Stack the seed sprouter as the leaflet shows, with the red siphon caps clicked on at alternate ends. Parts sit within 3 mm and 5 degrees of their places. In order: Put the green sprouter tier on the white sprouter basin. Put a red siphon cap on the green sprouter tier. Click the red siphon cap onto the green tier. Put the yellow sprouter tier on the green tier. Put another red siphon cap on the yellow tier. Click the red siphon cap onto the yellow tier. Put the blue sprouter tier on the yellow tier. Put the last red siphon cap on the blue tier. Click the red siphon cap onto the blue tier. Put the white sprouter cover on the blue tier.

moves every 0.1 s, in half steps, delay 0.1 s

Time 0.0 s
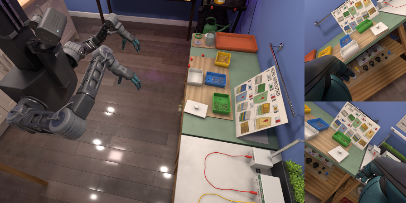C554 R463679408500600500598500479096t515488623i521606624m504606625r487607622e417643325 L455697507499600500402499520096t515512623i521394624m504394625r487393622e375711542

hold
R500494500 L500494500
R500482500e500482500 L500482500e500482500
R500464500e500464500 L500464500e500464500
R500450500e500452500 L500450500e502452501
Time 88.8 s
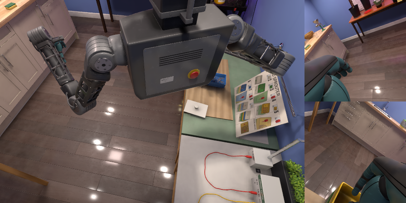C554 R573715475500600500402500521004t515534624i516563625m507543573r490540565e642639401 L367662451507600504531502405096t515524617i521384617m504382619r487382615e410670370

Rt500497501i500500501m500500502r500500501
R500488500m500500502
R500468500m500500502
R500444500m500500501r500500501
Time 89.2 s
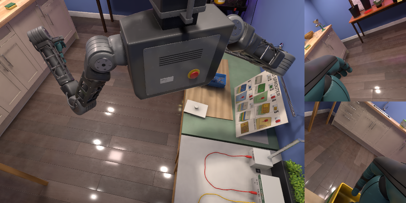C554 R573713475500600500402500521006t515532625i516562626m506543573r490540565e642638401 L367662451507600504531502405096t515524617i521384617m504382619r487382615e410670370

R501426498
R501422498
R500432500
R500456500
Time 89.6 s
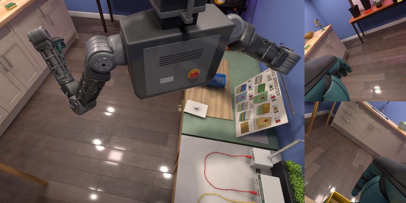C554 R573699475500600500402500521006t515532625i516562626m506543574r490540566e644634399 L367662451507600504531502405096t515524617i521384617m504382619r487382615e410670370

R500480500
hold
R500500500
hold
B500500498
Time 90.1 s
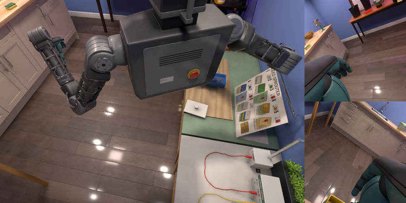C554 R573695475500600500402500521006t515532625i516562626m506543574r490540566e644633398 L367662451507600504531502405096t515524617i521384617m504382619r487382615e410670370

B500501494
B500501488
B501501481
B501502474
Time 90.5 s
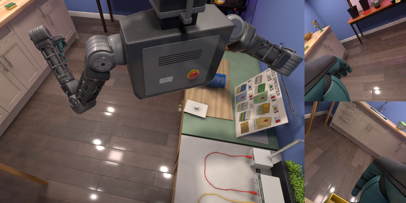C554 R575695474500600500403500523006t515532625i516562626m506543574r490540566e644633396 L368662454507600504529502404096t515524617i521384617m504382619r487382615e409670372

B501503467
B501503460
B502503454
B502503448
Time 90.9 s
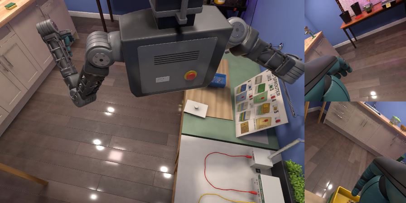C554 R583695468500600500405500533006t515532625i516562626m506543574r490540566e644633385 L375662469507600503519502402096t515524617i521384617m504382619r487382615e408670381

B501504443
B501505438
B502506433
B502507428
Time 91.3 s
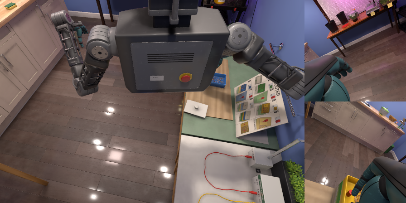C554 R595695455500600500412500548006t515532625i516562626m506543574r490540566e642633364 L390662490508600502503501400096t515524617i521384617m504382619r487382615e408670398

B501507424
B501508420
B500508417
B500509414
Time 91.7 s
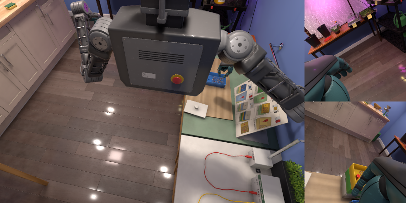C554 R606695436500600500425500566006t515532625i516562626m506543574r490540566e632633337 L414662515508600500481501402096t515524617i521384617m504382619r487382615e411670420

B500509413
B499509411
B498509410
B497509409
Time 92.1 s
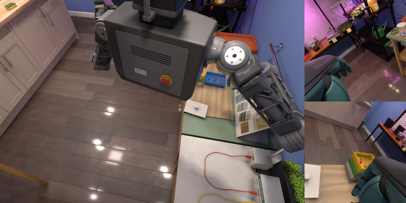C554 R613695410500600500443500582006t515532625i516562626m506543574r490540566e614633309 L446662534508600498457501410096t515524617i521384617m504382619r487382615e420670443

B497510409
B497509409
B496509410
B495508412
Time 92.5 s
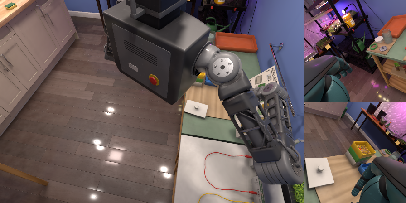C554 R613695382500600500466500594006t515532625i516562626m506543574r490540566e588633284 L483662545507600496435501424096t515524617i521384617m504382619r487382615e435670463

B495507414
B495506417
B495506420
B495506423
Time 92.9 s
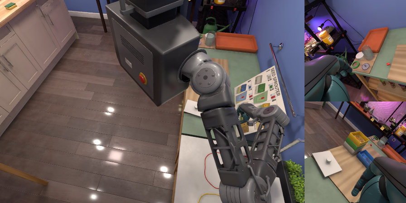C554 R606695356500600500490500599006t515532625i516562626m506543574r490540566e558633266 L519662545506600494419501441096t515524617i521384617m504382619r487382615e453670477

B495505427
B495504432
B496503437
B496503442
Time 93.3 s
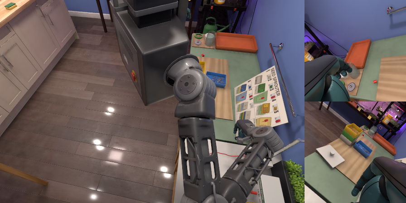C554 R596695335500600500510500600006t515532625i516562626m506543574r490540566e530633256 L548662537504600493409501459096t515524617i521384617m504382619r487382615e471670485

B496502447
B497502453
B498502460
B498501466
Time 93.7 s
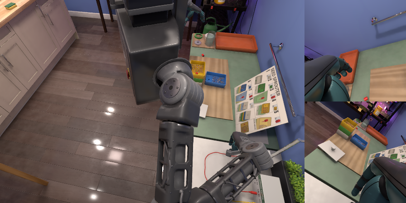C554 R586695321500600500524500597006t515532625i516562626m506543574r490540566e508633253 L569662528503600493404501473096t515524617i521384617m504382619r487382615e485670488

B498500472
B498501479
B499501486
hold
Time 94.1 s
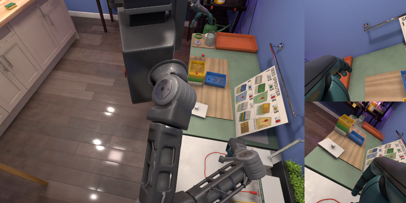C554 R580695314500600500531500595006t515532625i516562626m506543574r490540566e497633252 L578662522503600493402501480096t515524617i521384617m504382619r487382615e493670488

hold
hold
hold
hold
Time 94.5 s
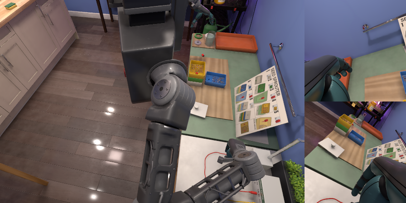C554 R580695314500600500532500595006t515532625i516562626m506543574r490540566e495633252 L579662522503600493402502480096t515524617i521384617m504382619r487382615e493670488

R500474500 L512520486500492500500
R501446498 L525542471502482501500
R501418494 L540562449502472501500
R502406492 L547570439502464501500t500500499i500499500
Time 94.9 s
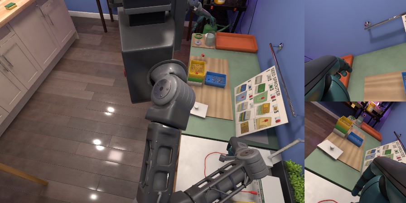C554 R580688314500600500532500595006t515532625i516562626m506543574r490540566e495633252 L582667518503600493404501472096t515524617i521384617m504382619r487382615e493671485

R505400491 L555572434502462501500
R508400486 L557574431502462501500
R511400481 L559572432502462501500
R512402470e524488490 L557572431502462501500e521512459
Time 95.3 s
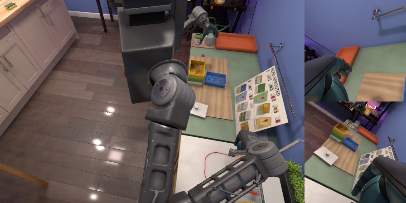C554 R581667311500600500532500595006t515532625i516562626m506543574r490540566e495632252 L593682505504600496415501448096t515523616i521382617m504382619r487382615e495677473

R518408460e527484488 L557572431503464504500e519502483
R522420453e529484489 L555574434503464504500m500499499r500499499e524498493
R525442452e525488491 L554578436502462501500e534498492
R520466456e518490492 L551582437500462500500e541498493
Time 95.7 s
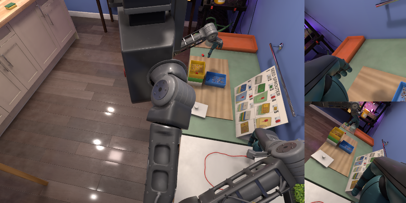C554 R585649303500600500532500595006t515532625i516562626m506543574r490540566e500630250 L604697491502600498431500428096t515523616i521382617m504382618r487382615e499678467

R513486473 L547588444501462503500e547492501
L543592451501462503500e554488498
R501500498 L534598459501462503500e554486498
L526602466499464502500e554486498
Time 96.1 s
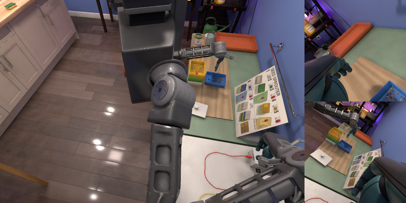C554 R587646299500600500532500595006t515532625i516562626m506543574r490540566e502628249 L614715480501600500453500412096t515523616i521382617m504381618r487381614e509677466

L515590481499468502500e547486499
L509570491499474502500e537488503
L503540495e520492504
L500516500
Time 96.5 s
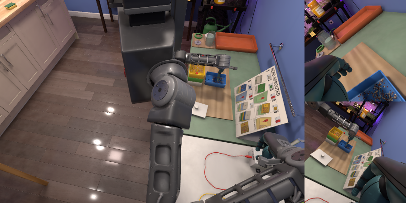C554 R587646298500600500532500595006t515532625i516562626m506543574r490540566e502628249 L616732476500600500472500404096t515523616i521382617m504381618r487381614e519674466

hold
L500500500500500500500
L500502500
L499518502
L498534503
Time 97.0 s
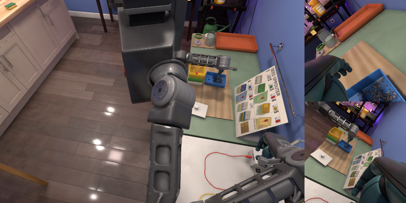C554 R587646298500600500532500595006t515532625i516562626m506543574r490540566e502628249 L616733476500600500472500404096t515523616i521382617m504381618r487381614e520673466

L498546503
L501546503e510494503
L501542503e511492509
L501532503e510494510
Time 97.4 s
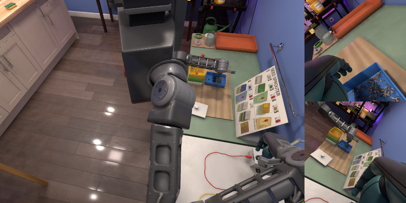C554 R587646298500600500532500595006t515532625i516562626m506543574r490540566e502628249 L616741477499600500472500404096t515523616i521382617m504381618r487381614e521673465

L500518500e504498505
Le501498503
hold
Lt500498502i500506504m500505504r500504503
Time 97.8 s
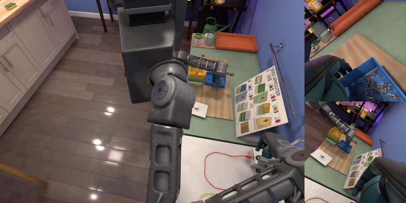C554 R587646298500600500532500595006t515532625i516562626m506543574r490540566e502628249 L616745477500600500472500404096t515523616i521382617m504381618r487381614e522672467

Lt500496503
Lt500496503i500507504m500506504r500504503
Lt500497502i500507504m500506503r500505503
Lt500498501m500506503r500505503
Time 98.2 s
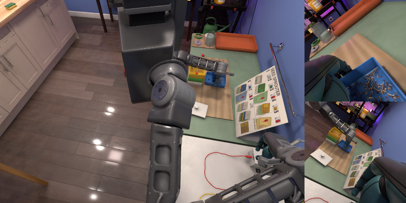C554 R587646298500600500532500595006t515532625i516562626m506543574r490540566e502628249 L616745477500600500472500404096t515520619i521388621m504386622r487385617e522672467

L499502497t500500499i500501500m500506502r500505503
Lt500503498m500506502r500505503
Li500501500m500505501r500505502
Lt500501500i500502501m500499500r500506501
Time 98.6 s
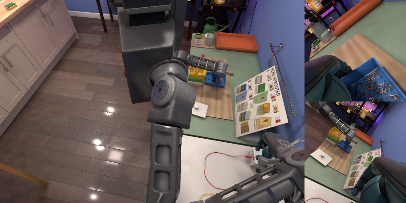C554 R587646298500600500532500595006t515532625i516562626m506543574r490540566e502628249 L616745477500600500472500404096t515520619i521389622m504393625r487391621e522672467

Lt500489504i500507503m500501500
Lt500481506i500511504m500504501
Lt500476506i500514504m500506501r500504501
Lt500481504i500516504m500506501r500506501
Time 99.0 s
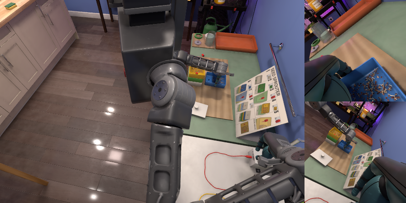C554 R587646298500600500532500595006t515532625i516562626m506543574r490540566e502628249 L616745477500600500472500404096t515517620i521390622m504394625r487395621e522672467

Lm500507500r501507502
hold
Li500514504m500507501
hold
L501496503
L501470503
L501438503t498484503
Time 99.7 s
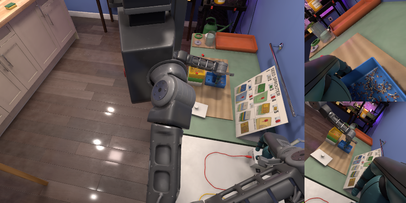C554 R587646298500600500532500595006t515532625i516562626m506543574r490540566e502628249 L616745477500600500472500404096t516515621i521392622m504394625r487395622e522672467

L501406503
L501390503
L499382502
L495384502500500500500t496484503i500515504e499492527
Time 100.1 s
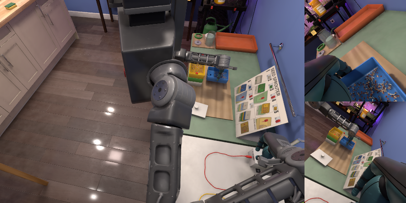C554 R587646298500600500532500595006t515532625i516562626m506543574r490540566e502628249 L616729477500600500472500404096t517515621i521392622m504394625r488395622e519672470

L468404508500504500500
L442426514500514500500
L435458514500536500500
L450478511502556501500
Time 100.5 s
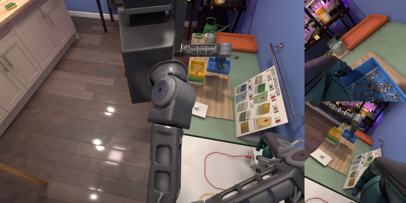C554 R587646298500600500532500595006t515532625i516562626m506543574r490540566e502628249 L610709478501600500469500405096t515515621i521392622m504394625r488395622e514672477

L462488511502566501500
L463492509500568500500t497485503m501508501e423462581
L460492510500568500500
L460494510500568500500
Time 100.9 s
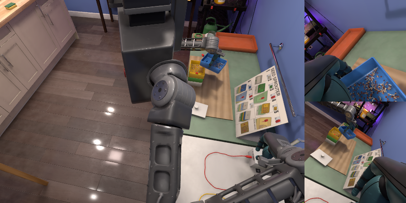C554 R587646298500600500532500595006t515532625i516562626m506543574r490540566e502628249 L601706480500600500432500427096t515515621i521392623m504394625r488395622e498668491

L461496508500568500500
L460498510500568500500
L460498510498568499500
L460500510498568499500e465392575
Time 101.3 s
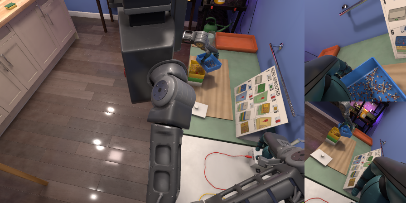C554 R587646298500600500532500595006t515532625i516562626m506543574r490540566e502628249 L593705482500600501406500466096t515515621i521392623m504394625r488395622e484655507

L459502512498568499500t497486503r500508502
L456508512500562500500
L454522513500540500500
R500500500 L457532511500518500500
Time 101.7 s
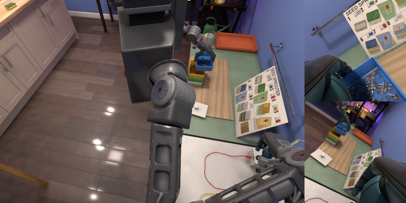C554 R587646298500600500532500595006t515532625i516562626m506543574r490540566e502628249 L584706484500600501401500513096t515516621i521392623m504394625r488395622e479633520

L473526508
L491510504
hold
hold
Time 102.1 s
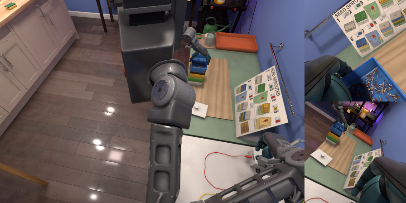C554 R587646298500600500532500595006t515532625i516562626m506543574r490540566e502628249 L578710485500600500402500521096t515516621i521393623m504395625r488395622e477627522

L500510500501498498500t498486503m500507501r500507502
L500520500502498497500
L499520497504500497500
L500512500
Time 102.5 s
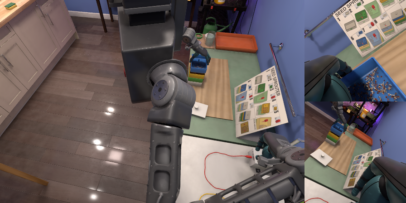C554 R587646299500600500532500595006t515532625i516562626m506543574r490540566e502628249 L578712485501600501402501520096t515516621i521393623m504394625r488395622e477629521

L502506501
L500506500
L497502498
L493502496
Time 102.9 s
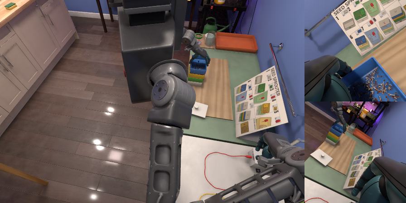C554 R587646298500600500532500595006t515532625i516562626m506543574r490540566e502628249 L578714485502600502402501521096t515516621i521393623m504394625r488395622e476631521

L497502498499500502500
L501504498497500505500
L505504503497500505500
L505504503497500505500
